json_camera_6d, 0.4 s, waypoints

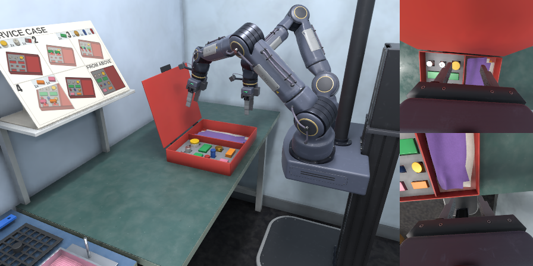R 231 -109 1385, 3 90 44, 43 -41 80, 53. L -35 -146 1359, -23 82 53, 44 -40 81, 68. Base. Camera 657, -3 -91 -42
{"right": {"position": [0.231, -0.109, 1.385], "rotation": [-0.902, -0.162, 0.400, 0.430, -0.410, 0.804], "gripper": 0.053}, "left": {"position": [-0.035, -0.146, 1.359], "rotation": [-0.870, -0.415, 0.266, 0.436, -0.397, 0.808], "gripper": 0.068}, "base": [0.000, 0.000, 0.000]}

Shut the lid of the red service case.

{"right": {"position": [0.270, -0.148, 1.435], "rotation": [-0.901, -0.162, 0.401, 0.432, -0.405, 0.806], "gripper": 0.063}, "left": {"position": [-0.061, -0.205, 1.340], "rotation": [-0.804, -0.573, 0.157, 0.433, -0.383, 0.816], "gripper": 0.083}, "base": [0.000, 0.000, 0.000]}
